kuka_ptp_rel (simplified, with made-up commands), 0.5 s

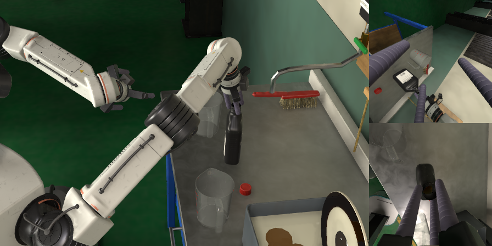R joints 125 15 37 52 109 81 -80, 838 -230 234, 29 -6 -95, 93 -22 30, 33. L joints 125 21 80 114 -71 -121 89, 608 22 311, 78 26 -56, 30 63 71, 116. Torso joints 691. Camera -372 -929 1233, 63 48 -61, 61 -79 1

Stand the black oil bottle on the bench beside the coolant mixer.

R: PTP_REL {A1 -9.39, A2 -2.52, A3 2.75, A4 -19.14, A5 1.53, A6 5.53, A7 -23.34}
R: GRIP(24.0)
L: PTP_REL {A1 0.12, A2 -0.02, A3 -0.01, A4 0.10, A5 0.11, A6 -0.05, A7 0.12}
